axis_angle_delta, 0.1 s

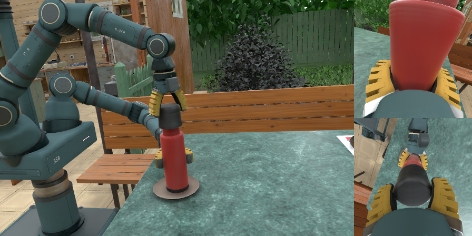R 625 -127 273, 0 0 -100, 77 64 0, 66. L 627 -135 107, 37 -93 -4, -93 -37 0, 69. Camera 848 -947 496, -23 93 -28, 97 21 -10

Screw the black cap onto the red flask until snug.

right position: 0.0 0.0 -0.5; gripper: 5.7
left position: 0.0 0.0 0.0; rotation: 0.94 -0.31 -0.10 0.1; gripper: 5.9
